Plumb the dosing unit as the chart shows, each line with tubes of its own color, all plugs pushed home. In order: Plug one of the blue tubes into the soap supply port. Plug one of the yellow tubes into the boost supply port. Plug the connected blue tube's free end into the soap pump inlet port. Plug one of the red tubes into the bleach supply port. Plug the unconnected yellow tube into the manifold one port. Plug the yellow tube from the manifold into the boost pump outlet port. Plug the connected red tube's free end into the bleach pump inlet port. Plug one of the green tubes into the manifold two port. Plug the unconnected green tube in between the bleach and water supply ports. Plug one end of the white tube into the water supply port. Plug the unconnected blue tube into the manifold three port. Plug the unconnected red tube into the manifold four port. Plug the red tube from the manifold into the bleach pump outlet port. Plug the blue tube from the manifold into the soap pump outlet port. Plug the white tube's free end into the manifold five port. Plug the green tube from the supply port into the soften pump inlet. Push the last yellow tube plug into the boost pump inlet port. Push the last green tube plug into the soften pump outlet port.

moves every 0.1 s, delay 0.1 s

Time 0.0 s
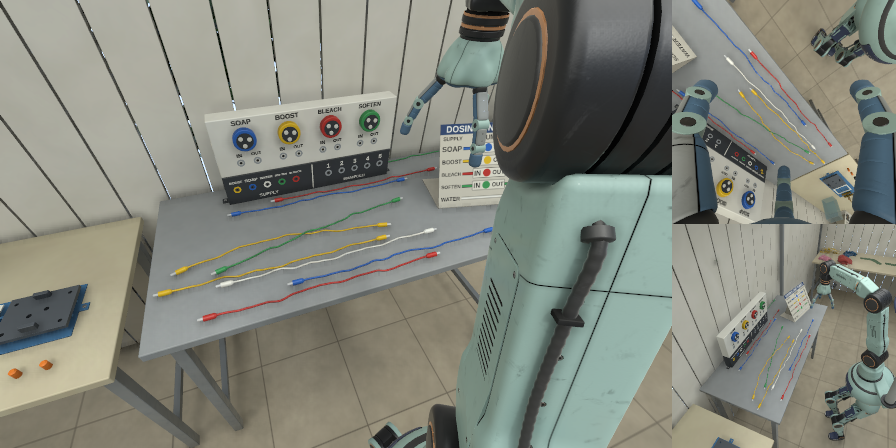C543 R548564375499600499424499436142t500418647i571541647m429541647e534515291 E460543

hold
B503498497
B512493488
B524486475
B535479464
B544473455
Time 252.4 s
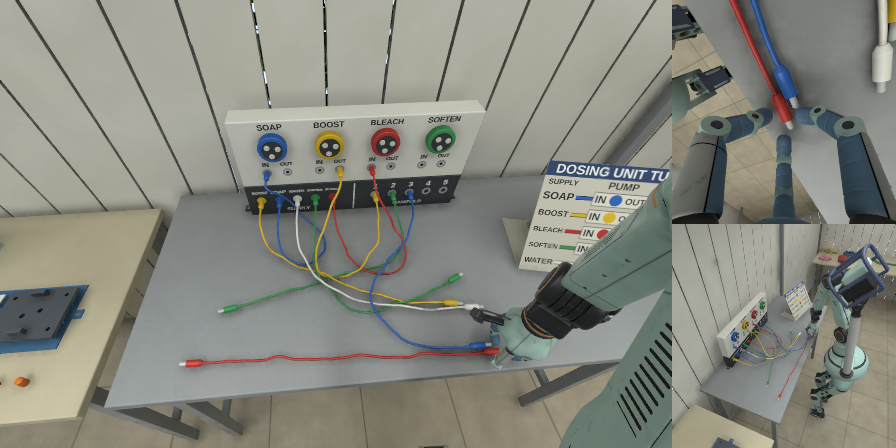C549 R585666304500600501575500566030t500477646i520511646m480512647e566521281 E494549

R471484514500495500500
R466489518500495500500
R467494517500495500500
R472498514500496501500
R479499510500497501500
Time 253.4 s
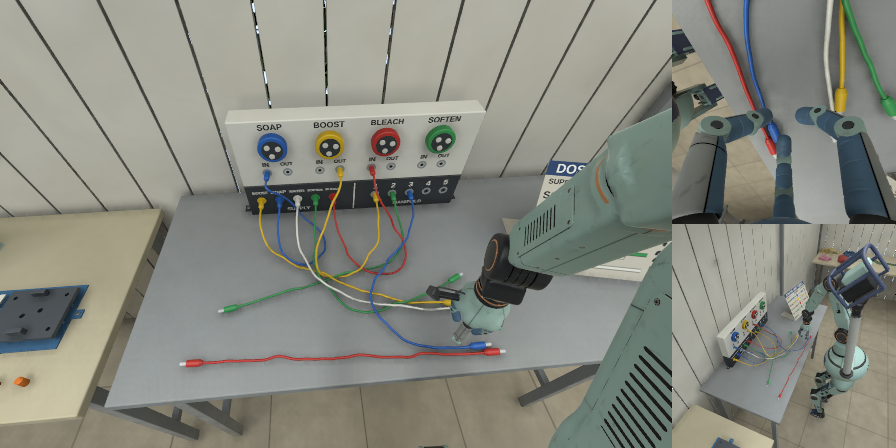C549 R565658314500600501568499574030t500477646i520511646m480512647e555517277 E494549

R500503492500505500500
R500507485500511500500
R500511485500513500500
R500513488499512501500
R500513493499508501500
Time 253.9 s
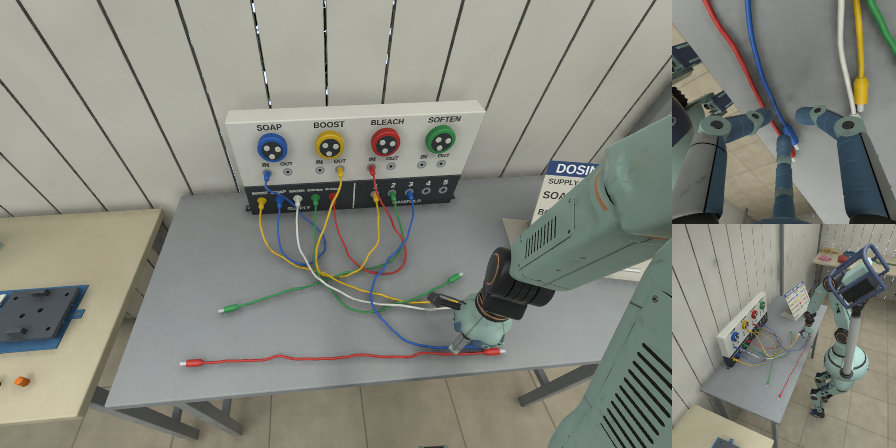C549 R565662309500600500578500563030t500477646i520511646m480512647e556518278 E494549

R500511497
R500509501
R500507504
R499506506500498500500
R499504506501496500500
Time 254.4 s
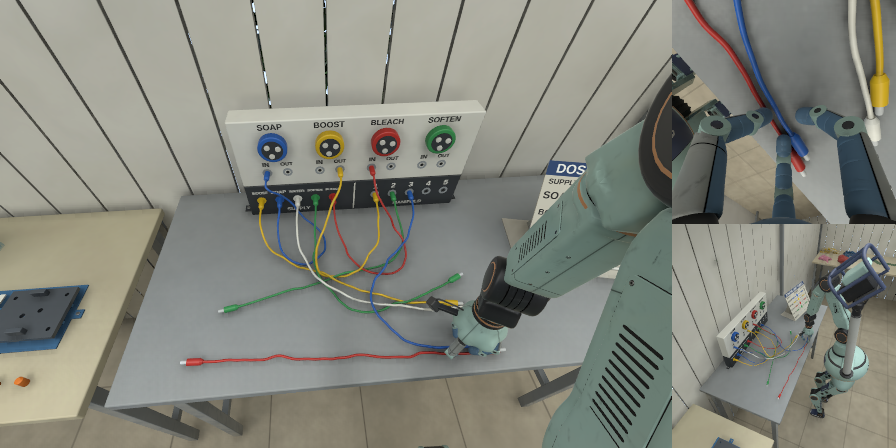C549 R565667308500600499581501559030t500477646i520511646m479511646e557521283 E494549

R498504507501496500500
R498504508500496500500m503502500
Rt500502500i497499499m505501499
R499504504501499500500t500505498i493496497m510499497
Rt500508497i489494495m513496495
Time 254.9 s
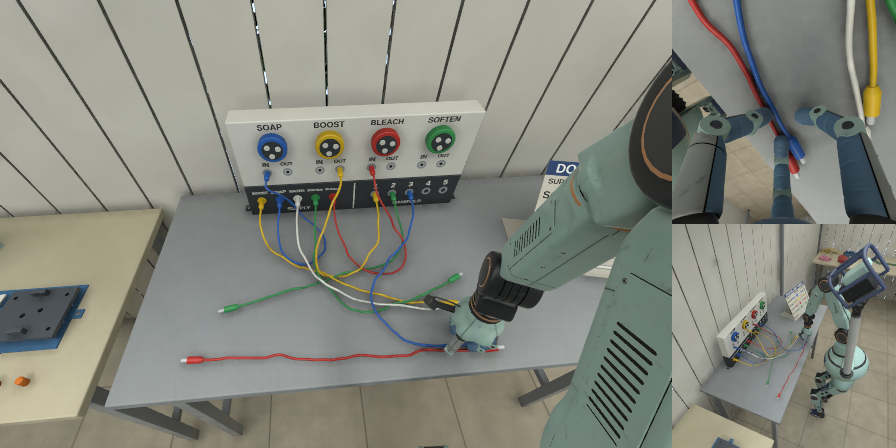C549 R565667310500600498577501564030t500477646i519511646m478510646e557522285 E494549

R500504503
Rt500496502i502501503m498501503
Ri503502504m497502504
R501501501i502501504m498501504
R501501500i498499501m502499501
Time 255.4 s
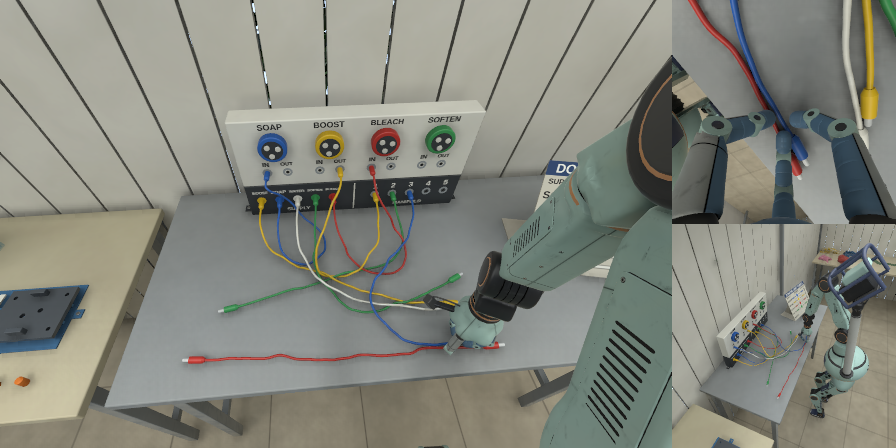C549 R565667311499600499577501564018t500481645i514508646m486508645e557522285 E494549

R501501499i496498500m503499501
Ri495497500m504499501
R501502499m504498500
R501502499i496497500m505498500
R501502499i495497500m504497500
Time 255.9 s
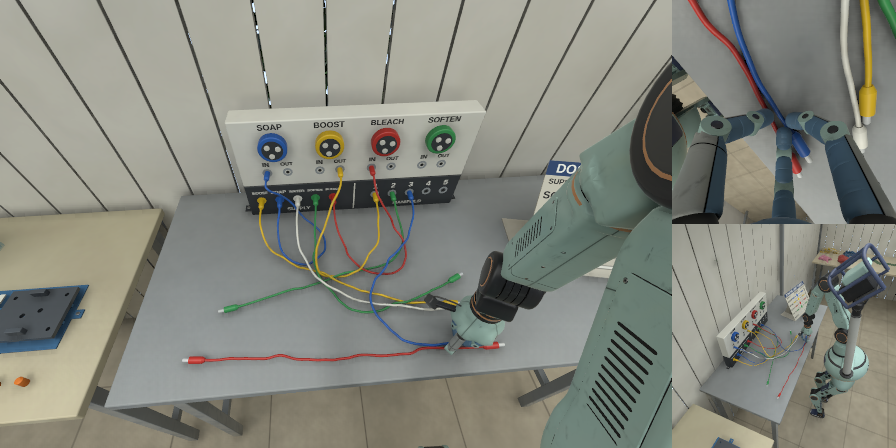C549 R565667311500600500577500564013t500479645i509505647m490506646e557522285 E494549

R502502499i495497500m504498500
Ri495497500m504497500
R502502499i494497499m505497500
Rm505497500
R501501499t500499501i495499498m505498499
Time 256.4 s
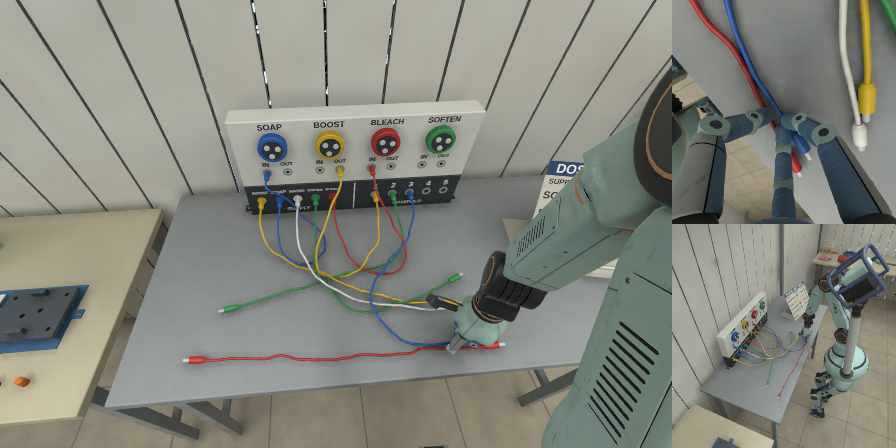C549 R566667311500600500577500564008t500477646i506502648m494503648e557522285 E494549

R501499499t500505499i489496494m508496495
R500495501t500502500i494499498m505498498
R500491504t500505500
R499486509t500504501
R499483512t500505500
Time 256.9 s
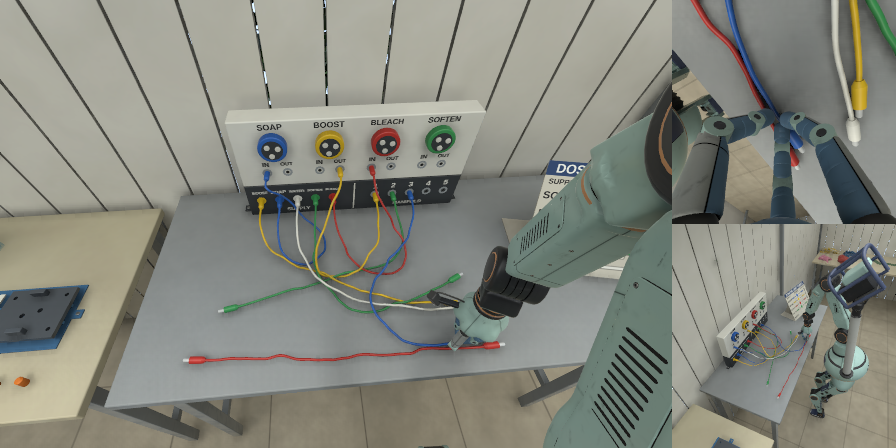C549 R566664312500600500577500564005t500481646i506500649m494501649e557520282 E494549

R499488510t500505500
Rt500505500m506499498
Rt500505500i497502498m503501498
R500500500t500505500
R501499499t500502500i502504498m497504498
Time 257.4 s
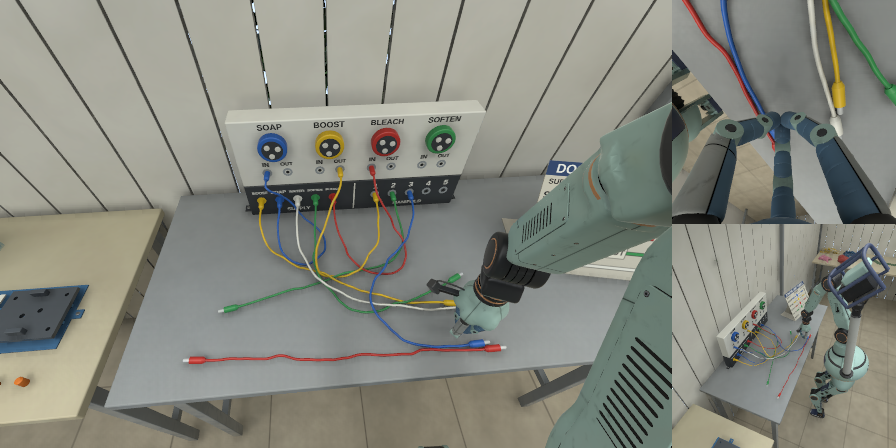C549 R566660315500600500577500564001t500488647i506501649m494502649e556519279 E494549

R508499498500501500500t500489500i512509498m487509498
R517499497500502500500t500487500i513509499m487508499
R524499497500503500500
R528498496500504499500i506503500m495503500
R527498496500504499500
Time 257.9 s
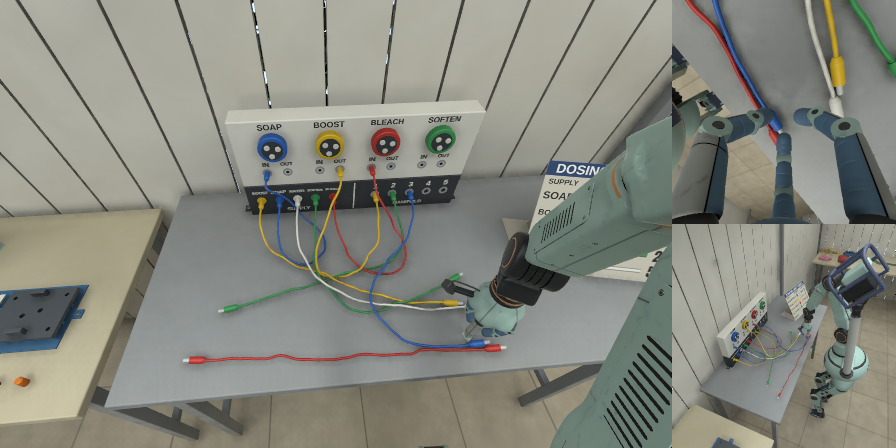C549 R572660315499600500578501562026t500478647i518510647m482510647e558519279 E494549

R522499496500503499500
R513499498
hold
R500500500
R500500500500500500500
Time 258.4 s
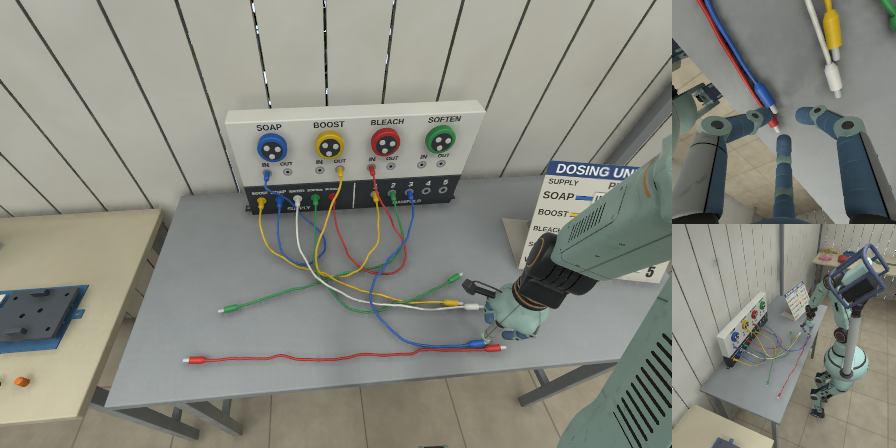C549 R581659313500600500581500558030t500477647i520511647m480511647e562519278 E494549

hold
hold
R504505492
R508510484
R509514483
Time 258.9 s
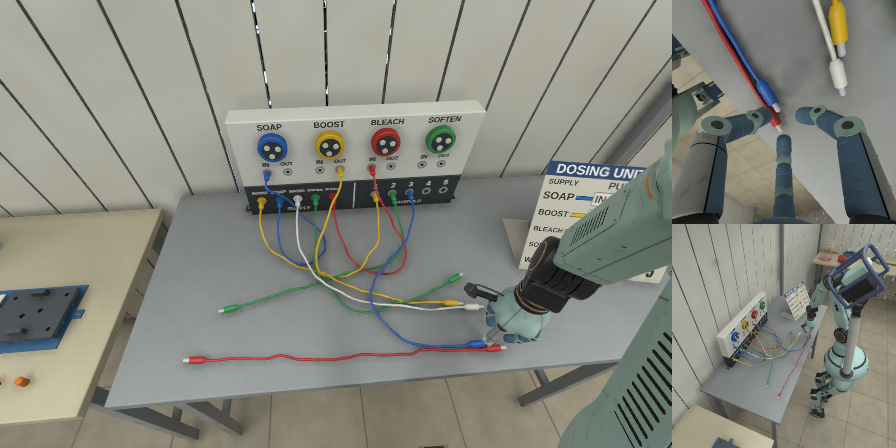C549 R583660311500600500581500559030t500477647i520511647m480511647e562519278 E494549

R507516486
R503516492
R501513497
R500508499
hold
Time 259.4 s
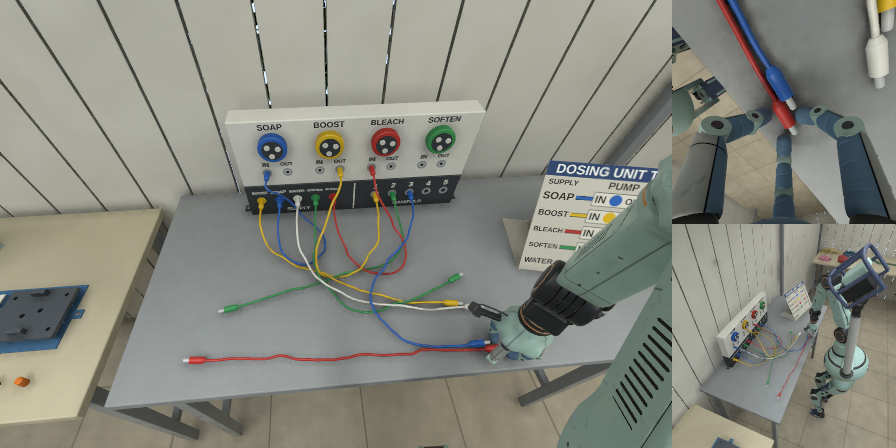C549 R585668306500600500581500558030t500477647i520511647m480511647e567522283 E494549

R500500500
hold
Rt500505500i495498500m504497500
R500501501
R500502501t500506500i495497500m504497500
R500502502t500505500i495497500m505498500
R500503502t500501500i499499500m505498500
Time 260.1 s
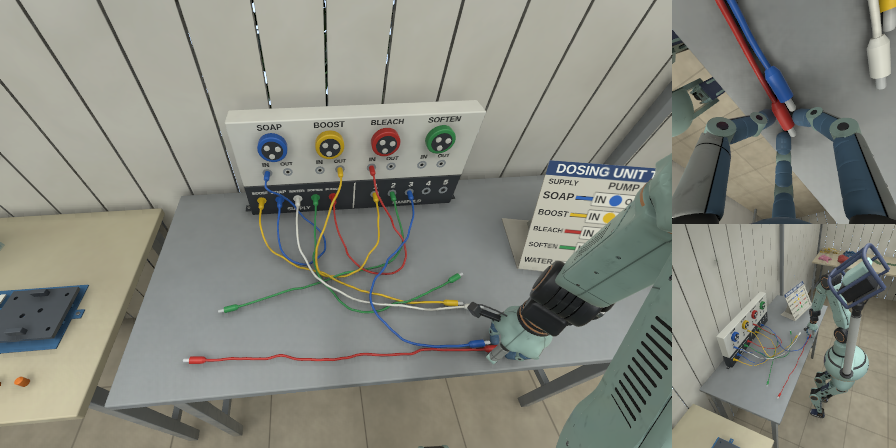C549 R585668306500600500581500558021t500481647i516510647m484509647e568523284 E494549

R501503502t500499500m505498500
R502503501m505497500
R507503501m506498500
R513503501m506498500
R519503502m506498500
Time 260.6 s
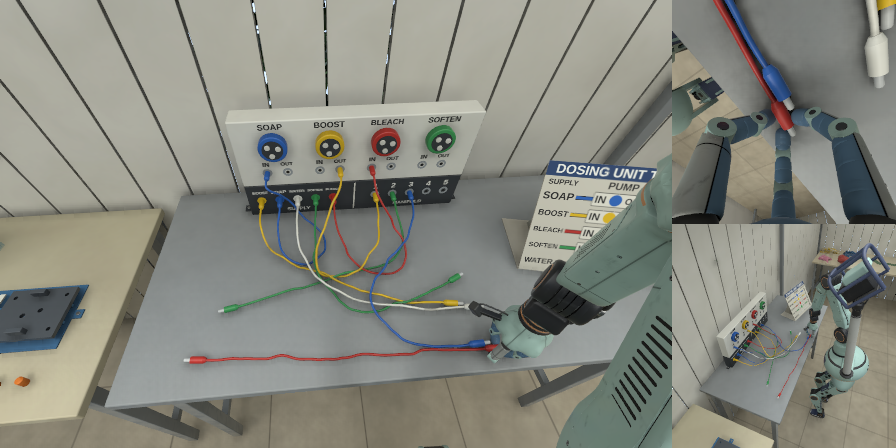C549 R586668307500600500581500558017t500481647i516508647m489505647e568523284 E494549

R524503502m504499500
R526502502t500504498i493499497m504499497
R524502502t500508497i489497496m507498495
R520502501t500509496i486495494m511496493
R517501501
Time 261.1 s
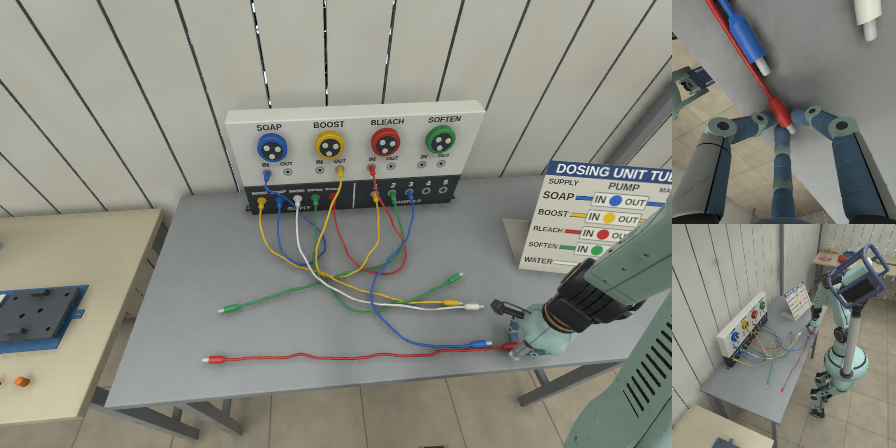C549 R596668308500600500581500558013t500482646i517507647m493502646e574525284 E494549

R510501500
Rt500505498m510498495
Rm510499495
hold
Rt500504498i490496496m508499496
R500499500t500501500i497499499m503500499
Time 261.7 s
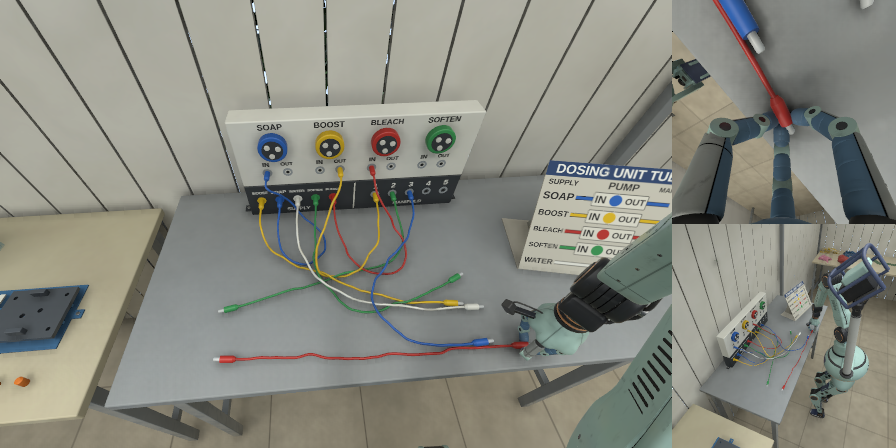C549 R602668308500600500581500559010t500485645i516507646m494500645e576525284 E494549

R500498500t500499500i501501500m499501500
R500497500t500497500i502501500m497502500
R500497500t500495500i504502500m496503500
Rt500491501i505504500m487509501
Rt500494501i503503500m489509501
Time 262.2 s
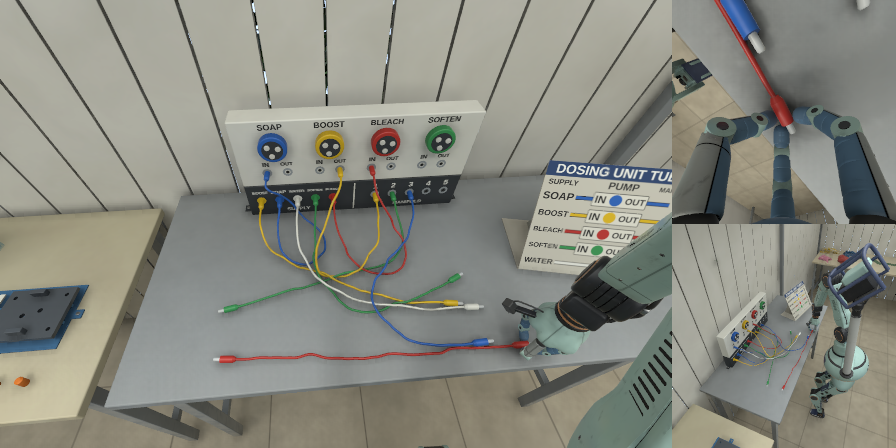C549 R602667308500600500581500558016t500482646i519509647m491502645e576525284 E494549

Rt500498501i499501500
hold
hold
R498491500
R494482500
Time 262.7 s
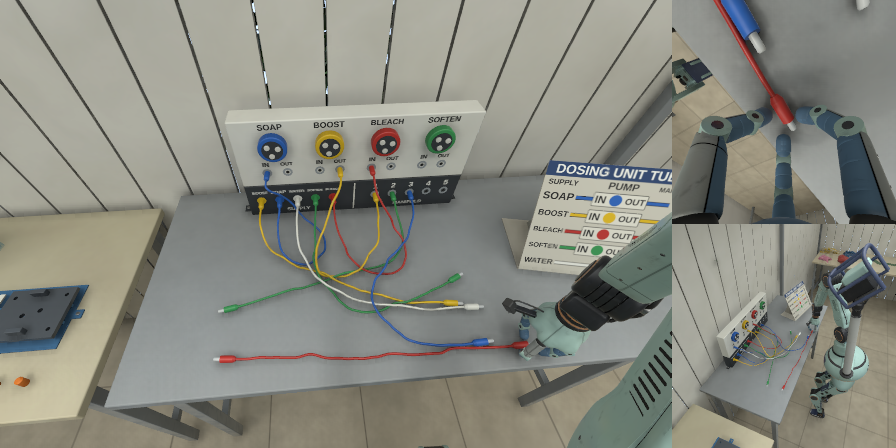C549 R602667308500600500581500558030t500477647i521511647m481510646e576525284 E494549

R484481501
R477486501
R476490502
R481494501
R490498500
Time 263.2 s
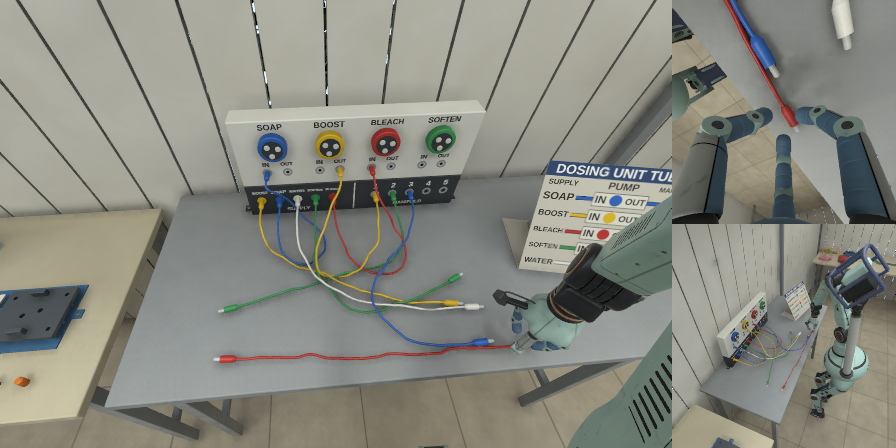C549 R593659309501600500581499558029t500477647i520511647m480511646e567519277 E494549

R497499500
hold
hold
R499509499500501500500
R498517497500502501500
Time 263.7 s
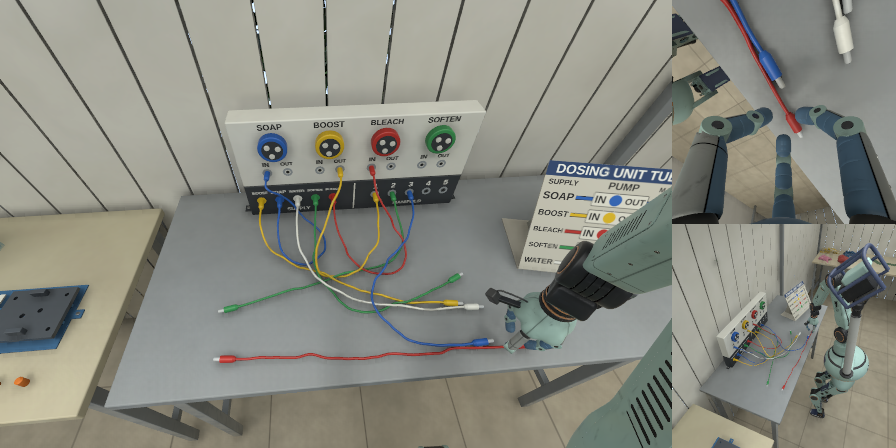C549 R591659308500600500581500558029t500477647i520511647m480511646e565518276 E494549

R498519497
R499517498500502500500
R499515498
R499511499
R499506500
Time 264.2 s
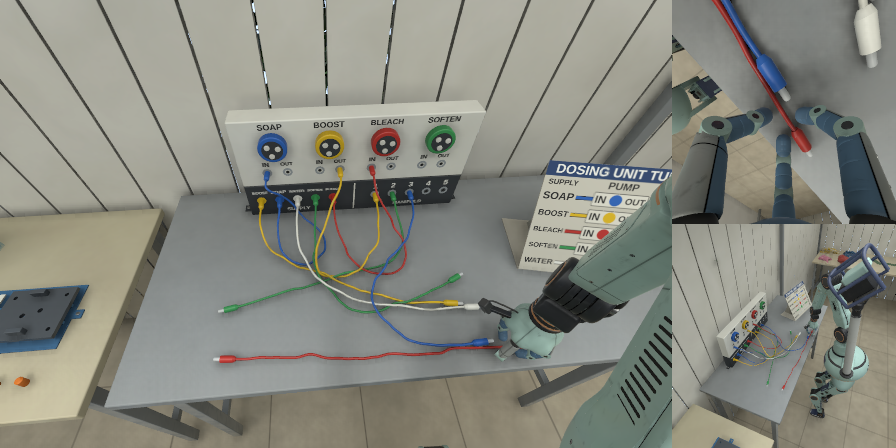C549 R590668307500600500583500556029t500477647i520511647m480511646e570523283 E494549

Rm500501500
Rt500499500
hold
R500503500t500504500i496498500m504498500
R500504500
R500505501i496498500
R501507501t500504500i496498500m503498500
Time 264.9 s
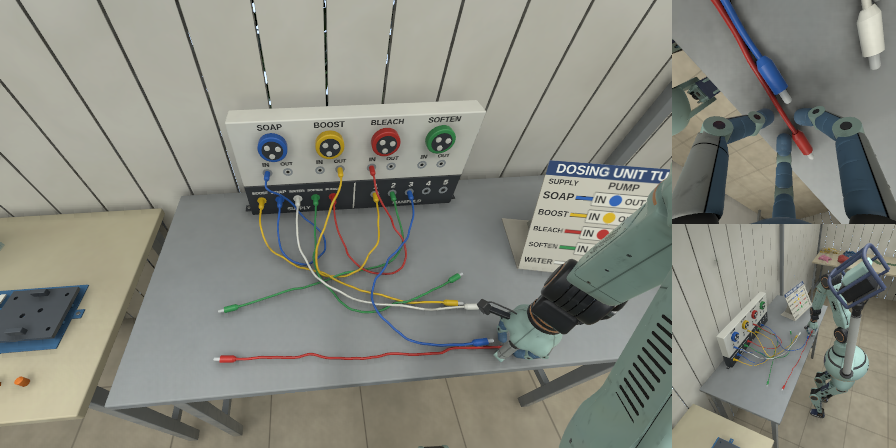C549 R590668307500600500583500556026t500479646i518511646m482510646e570524284 E494549

R501508501i497498501m503498501
Rt500503501i497498501
R502508500t500503501i497498501m503499501
R502508500t500503501i496498501m504499501
Rt500504500i496498500
